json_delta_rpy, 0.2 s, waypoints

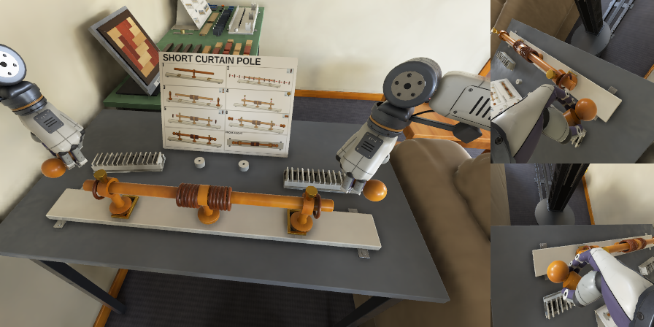R 494 -216 151, 32 -27 -91, -64 65 -41, 32, tips 15 23 124, 24 68 125, 7 71 125, -10 43 56, -22 42 51. L 492 481 150, 19 38 -90, 30 85 42, 31, tips 15 -22 124, 23 -66 125, 6 -71 125, -10 -43 56, -22 -42 51. Base. Camera 130 8 559, 69 7 -72, 10 -100 0

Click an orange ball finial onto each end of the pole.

{"right": {"position": {"x": -16.1, "y": 2.8, "z": -6.7}, "rotation": {"roll": -2.5, "pitch": -1.5, "yaw": 11.0}, "grip": 0.18, "thumb": {"thumb_x": 1.0, "thumb_y": 21.8, "thumb_z": -5.9}, "index": {"index_x": -1.2, "index_y": -7.9, "index_z": -1.9}, "middle": {"middle_x": -0.3, "middle_y": -11.9, "middle_z": -3.9}, "ring": {"ring_x": 0.0, "ring_y": -0.1, "ring_z": 0.1}, "little": {"little_x": 0.7, "little_y": -0.8, "little_z": 0.3}}, "left": {"position": {"x": -14.1, "y": -2.1, "z": -5.7}, "rotation": {"roll": 2.5, "pitch": 0.1, "yaw": -17.0}, "grip": 0.17, "thumb": {"thumb_x": 0.9, "thumb_y": -22.7, "thumb_z": -5.9}, "index": {"index_x": -1.1, "index_y": 8.8, "index_z": -2.3}, "middle": {"middle_x": -0.5, "middle_y": 12.9, "middle_z": -4.1}, "ring": {"ring_x": -0.1, "ring_y": -0.3, "ring_z": -0.1}, "little": {"little_x": 0.4, "little_y": 0.0, "little_z": -0.1}}, "base": {"forward": -0.1, "left": 0.0, "turn_left": 0.0}}
